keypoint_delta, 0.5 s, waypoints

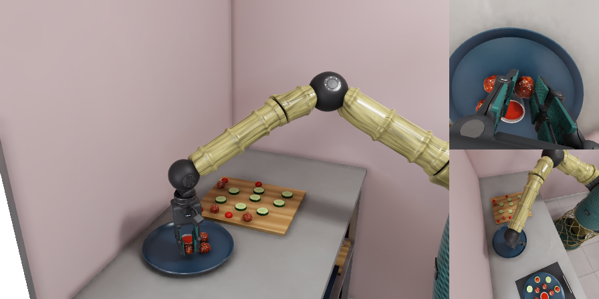R -116 802 1118, 1 100 1, -97 1 -25, 31. Base. Camera 1659, 0 41 91, 100 1 0

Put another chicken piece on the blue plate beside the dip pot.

R500524501496501498504501500 B500500500
